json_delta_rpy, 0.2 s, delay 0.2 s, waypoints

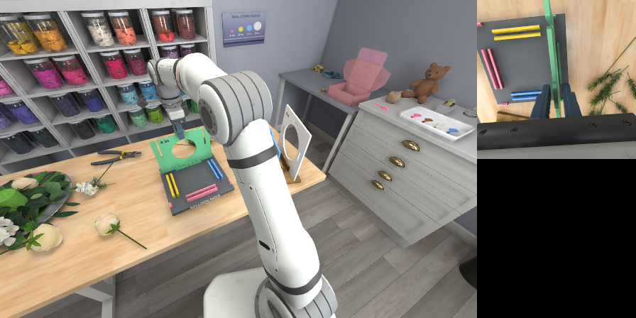R 597 267 180, 0 0 -100, 95 32 0, 17. Camera 6 137 579, 72 -12 -69, -16 -99 0

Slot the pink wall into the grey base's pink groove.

{"arm": {"position": {"x": 0.0, "y": 0.0, "z": 2.0}, "rotation": {"roll": -0.1, "pitch": 0.0, "yaw": 0.0}, "grip": 0.23}}
